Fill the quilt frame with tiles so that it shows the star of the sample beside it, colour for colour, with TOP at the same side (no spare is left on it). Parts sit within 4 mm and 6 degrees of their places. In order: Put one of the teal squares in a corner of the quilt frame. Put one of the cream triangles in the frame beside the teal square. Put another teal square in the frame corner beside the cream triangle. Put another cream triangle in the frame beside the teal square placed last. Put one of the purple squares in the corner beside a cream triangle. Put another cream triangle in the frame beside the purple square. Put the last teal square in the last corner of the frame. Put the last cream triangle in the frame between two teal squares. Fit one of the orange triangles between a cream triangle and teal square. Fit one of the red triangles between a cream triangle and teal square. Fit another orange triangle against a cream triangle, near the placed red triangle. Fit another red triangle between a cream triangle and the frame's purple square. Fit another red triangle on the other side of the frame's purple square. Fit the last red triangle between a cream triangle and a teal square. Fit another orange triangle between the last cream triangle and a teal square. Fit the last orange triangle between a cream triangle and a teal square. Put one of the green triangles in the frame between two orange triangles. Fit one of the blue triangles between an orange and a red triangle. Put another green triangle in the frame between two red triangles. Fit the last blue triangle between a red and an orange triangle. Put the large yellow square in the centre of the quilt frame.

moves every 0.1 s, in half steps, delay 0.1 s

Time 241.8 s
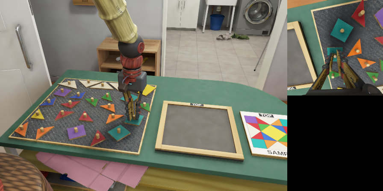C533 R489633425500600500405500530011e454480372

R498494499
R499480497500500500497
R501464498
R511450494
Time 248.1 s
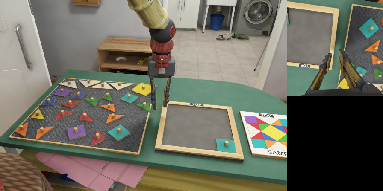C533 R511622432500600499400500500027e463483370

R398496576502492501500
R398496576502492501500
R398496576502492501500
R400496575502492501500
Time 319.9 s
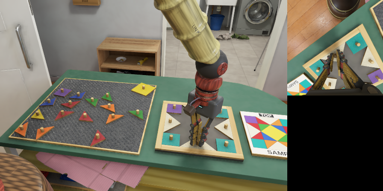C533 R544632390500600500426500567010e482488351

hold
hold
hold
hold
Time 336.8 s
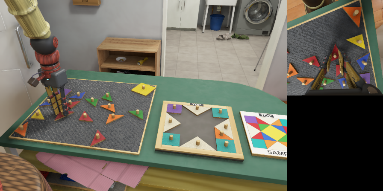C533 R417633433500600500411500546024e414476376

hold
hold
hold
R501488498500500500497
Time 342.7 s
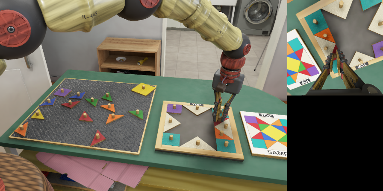C533 R571632421500600500415500552011e494515367

hold
R499496497
hold
R497494497
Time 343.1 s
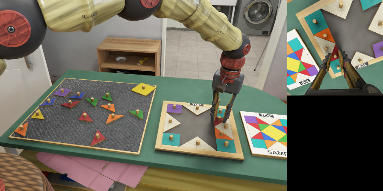C533 R571632421500600500415500552027e494515367

R496482498
R494470498
R484460497500502500500
R467458497500504500500
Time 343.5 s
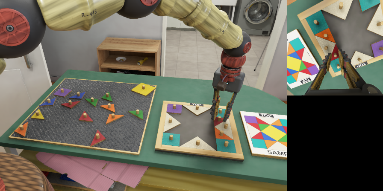C533 R571630421500600500415500552027e493513366

R436464497500508500500
R405474494500512500500
R379484492500514500500
R369490490500516500500
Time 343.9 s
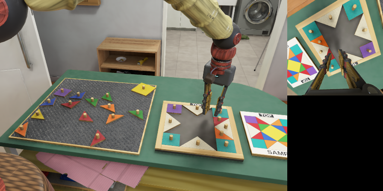C533 R558623421500600500418500557027e486500365

R365494490499516502500
R365496490499516502500
R365498490499516502500
R362498491499516502500
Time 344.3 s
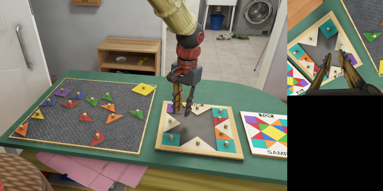C533 R531623419501600501425500566027e471486364

R362496491499516502500
R364494492499518502500
R365496490499518502500
R365496490499516502500
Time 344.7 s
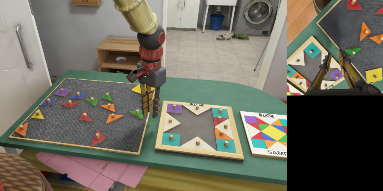C533 R502623417501600500434501575027e456476362

R365496490501516503500
R364496492501516503500
R362498491499516502500
R364496492499516502500
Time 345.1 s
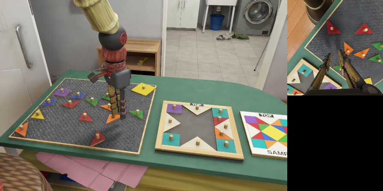C533 R474623415501600500443500582027e441470361

R364496492501518503500
R364496492500518504500
R364496492500516504500
R366498493499516502500
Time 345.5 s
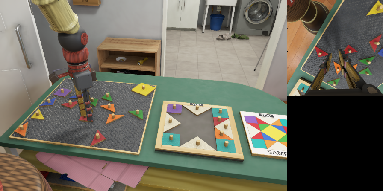C533 R445623414501600500454500589027e427466359

R366500493499516502500
R366500493501516503500
R365504490500518504500
R367508491500518504500
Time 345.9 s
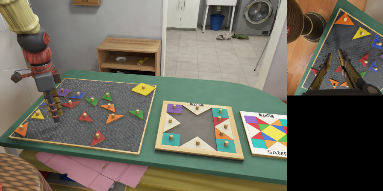C533 R417623412502600500465501594027e413464358

R377514493501516503500
R393514496501512503500
R427510497500508504500
R461506499500504504500
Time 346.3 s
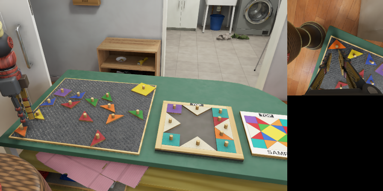C533 R391626410502600500476500597027e400466360

R486502498
hold
hold
hold
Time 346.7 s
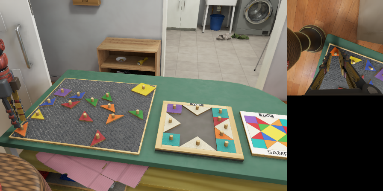C533 R385627410500600500478500597027e397467360

hold
R503496499500502500500
R504496500
R504496500500500500500
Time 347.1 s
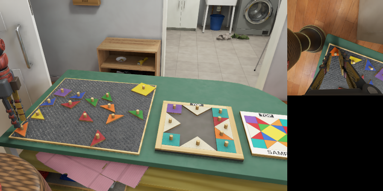C533 R385627410500600500478500598027e397467360

hold
hold
hold
R499512497
R499526497
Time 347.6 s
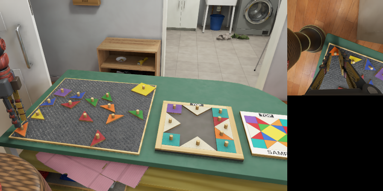C533 R386627410500600500478500598027e397467361

R499530497
R500520500
R501508498
hold
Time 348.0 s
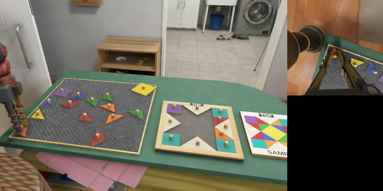C533 R385633410500600500478500598027e396470365

hold
hold
R503498499500500500482
hold
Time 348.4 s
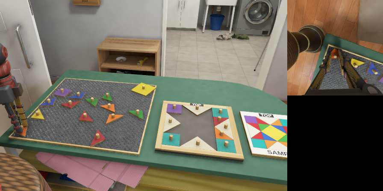C533 R385633410500600500478500598027e396471365

hold
hold
hold
hold
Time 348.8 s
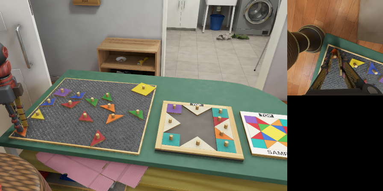C533 R385633410500600500478500598015e396471365

hold
hold
R501494498500500500497
R501480498
R503462497
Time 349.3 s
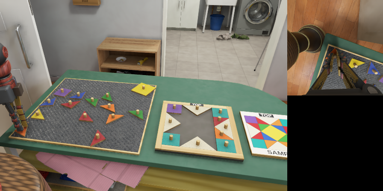C533 R385633410500600500478500598011e396471365

R513448499502496501500
R530446502500490500500
R561456504500482500500
R590470508500474500500
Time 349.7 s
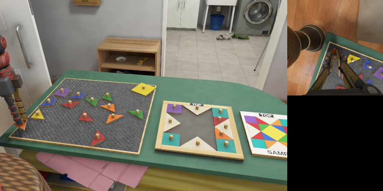C533 R388624411500600500475500597011e399465359

R612484513500466500500
R624494514498460499500
R630498512498460499500
R630498512501460498500
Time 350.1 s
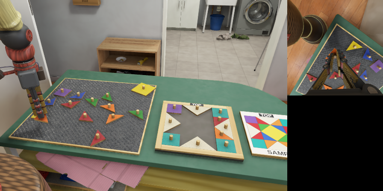C533 R410621413499600500453500588011e410463358

R630498512501460498500
R632498513502458496500
R631498515502458496500
R631498515501460498500
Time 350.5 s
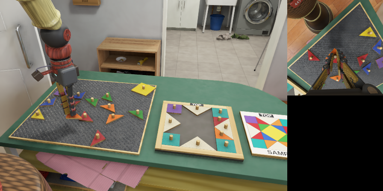C533 R437621416499600500430499571011e423465360

R632500513499460497500
R632500513500460496500
R629498514502458496500
R629498514501458498500
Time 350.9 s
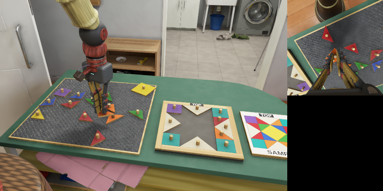C533 R464621420499600500412499548011e437469362

R630498512499460497500
R631498515499460497500
R629498514502458496500
R628498516502458496500
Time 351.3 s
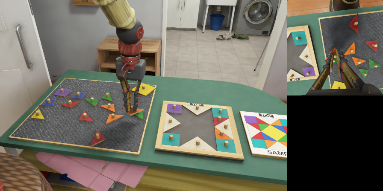C533 R491621423499600499402499520011e451475365

R627498513501460498500
R628498516501460498500
R628500516502460496500
R626502515502460496500
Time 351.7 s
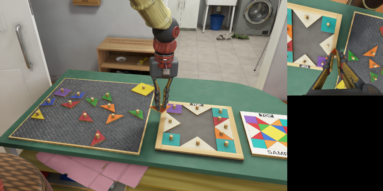C533 R518621426498600500400498490011e465484367

R627506513501460498500
R624510514501460498500
R616512513502462496500
R600512510502466496500
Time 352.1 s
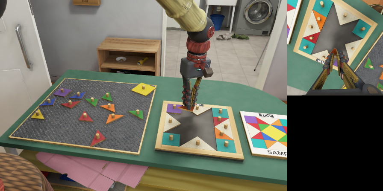C533 R546622429498600500408498462011e480498370

R567508507502478496500
R535504504501488498500
R510500502
R500498500
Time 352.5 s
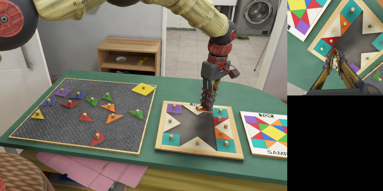C533 R562625431499600500416499446011e488510371

hold
R498496499501500498500
hold
hold
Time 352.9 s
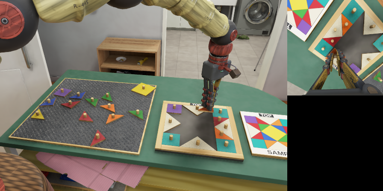C533 R562625431499600500416500446011e488510371

hold
hold
R494494498
hold
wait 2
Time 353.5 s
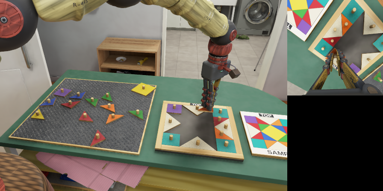C533 R562625431500600500416500446011e488510371

R496510498
R498522499500498500500
R499526497
R499518497
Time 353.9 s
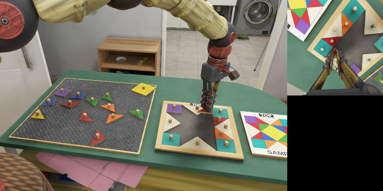C533 R561628431499600500416499445011e489512371

R498512499
R497508501
R499502506
R501500507
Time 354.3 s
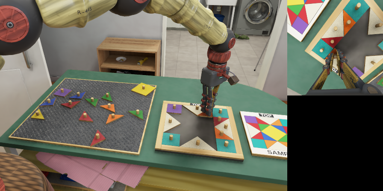C533 R562631432499600500416500445011e489514372

R502498505
hold
hold
hold
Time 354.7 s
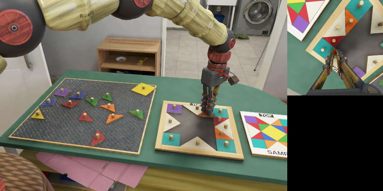C533 R563632433500600500416500445011e490516373

hold
R496496498501500498515
hold
R496496498500500500500
hold
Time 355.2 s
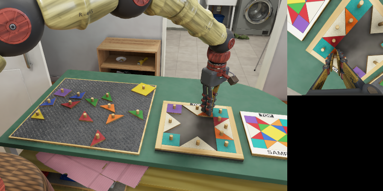C533 R563632433500600500416500445011e490515373

hold
hold
hold
hold
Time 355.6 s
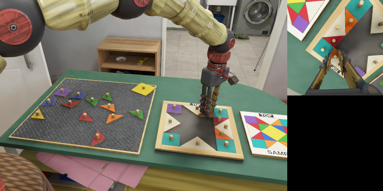C533 R563632433500600500416500445026e490516373

R497494497
R497482497
R496470498
R486458498500502500500
R468458497500508500500
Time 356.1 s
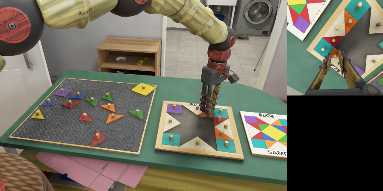C533 R563630433500600500416500445026e489514372

R438464497500514500500
R408474496500522500500
R385484494500528500500
R375490492500530500500
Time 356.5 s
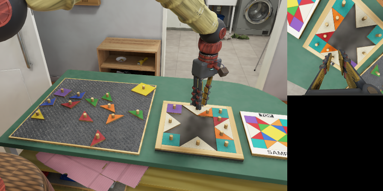C533 R551623433500600500411500454026e482502371

R371496492499532502500
R370496494499532502500
R370498494499532502500
R371496492499532502500
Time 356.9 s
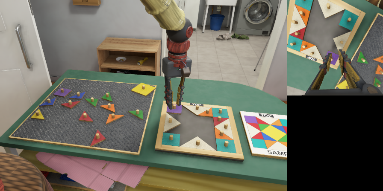C533 R524623431501600500403501475026e468488370

R371496492499532502500
R371496492499532502500
R370496494499532502500
R372496495499532502500
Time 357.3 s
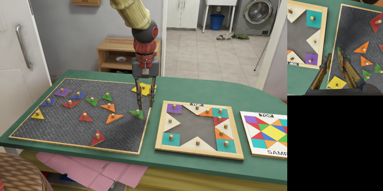C533 R497623430501600500400501498026e454479369

R371498492499532502500
R371500492501532503500
R370504494501532503500
R373508496499530502500
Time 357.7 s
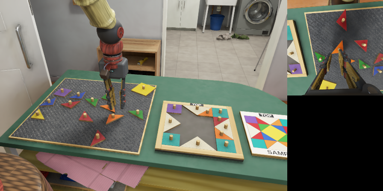C533 R470623429501600500402501522026e440474368

R382512495499528502500
R398514495501526503500
R430510496501518503500
R462506497499510502500
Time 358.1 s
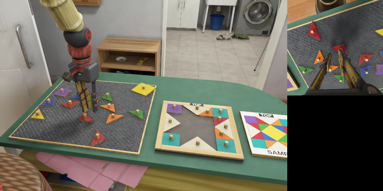C533 R445626428501600500409501542026e428472369

hold
hold
R503498499
hold
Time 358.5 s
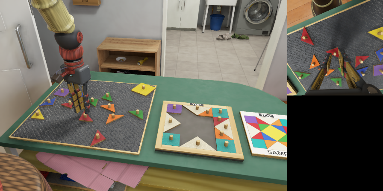C533 R440627428501600500411501546026e425472370

hold
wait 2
R503498497
hold
hold
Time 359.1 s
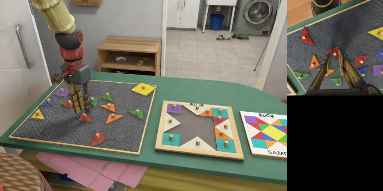C533 R440627428500600500411500546026e426472370

hold
R501512498
R501526498502500501500
R501528498
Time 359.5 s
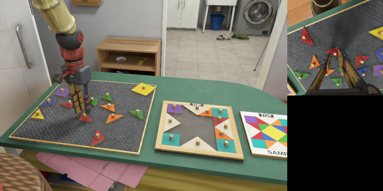C533 R441628428500600500411500546026e426473370

R502518501
R501508498
hold
hold
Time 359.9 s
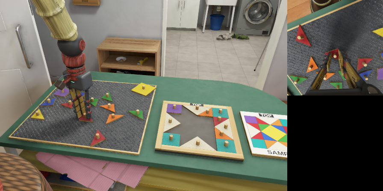C533 R441633428500600500411500546026e427476373

R501498498500500500483
R501498498
hold
hold
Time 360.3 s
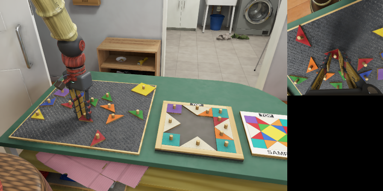C533 R440633428500600500411500546026e427476373

hold
hold
hold
hold
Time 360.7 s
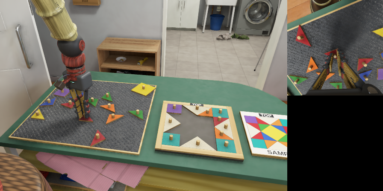C533 R440633428500600500411500546012e427476373

R501494498
R501480498500500500497
R503462497
R513450499
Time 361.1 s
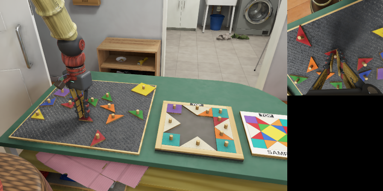C533 R440632428500600500411500546011e426475372

R530448500
R558458501
R584470503
R606484506
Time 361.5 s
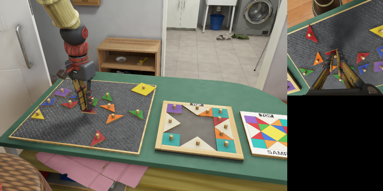C533 R447622428500600500411500546011e428470367

R617494507
R619498506
R619496506
R619496506
